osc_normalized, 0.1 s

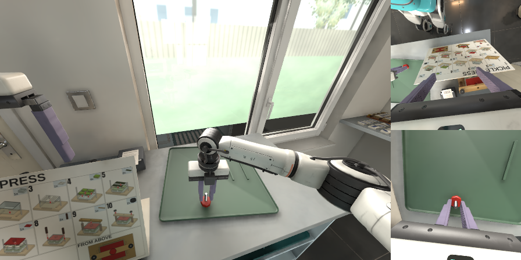R 483 -28 44, 0 0 -100, 10 -99 0, 27. L 361 356 330, 0 0 -100, -29 96 0, 128. Base. Camera 160 3 528, 86 3 -51, 3 -100 0

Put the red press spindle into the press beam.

[0.000, 0.000, 0.000, 0.000, 0.000, 0.000, 0.88, 0.000, 0.000, 0.000, 0.000, 0.000, 0.000, -1.00, 0.000, 0.000, 0.000]
